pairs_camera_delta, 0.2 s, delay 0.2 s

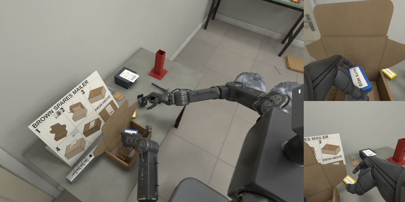R -27 20 988, -70 62 35, -39 -74 54, 19, tips 12 17 104, 13 61 105, 5 37 62, -9 34 55, -18 33 50. L -110 169 939, 0 0 100, 99 12 0, 45, tips 12 1 105, 12 -76 106, 5 -37 53, -8 -35 47, -18 -35 43. Base. Camera 975, 7 -61 -79

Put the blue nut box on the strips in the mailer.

R: position x=+0 y=+0 z=+0 grip=+1 thumb thumb_x=+0 thumb_y=+0 thumb_z=+0 index index_x=+0 index_y=-1 index_z=+0 ring ring_x=+0 ring_y=+0 ring_z=+0 little little_x=+0 little_y=+0 little_z=+0 | L: position x=-3 y=+24 z=+31 rotation rx=+0.0 ry=+0.0 rz=+0.0 grip=-15 thumb thumb_x=+1 thumb_y=-23 thumb_z=+1 index index_x=+2 index_y=+24 index_z=-2 middle middle_x=+0 middle_y=+0 middle_z=+0 ring ring_x=+0 ring_y=+0 ring_z=+0 little little_x=+0 little_y=+0 little_z=+0 | base forward=+0 left=+0 turn_left=+0.0
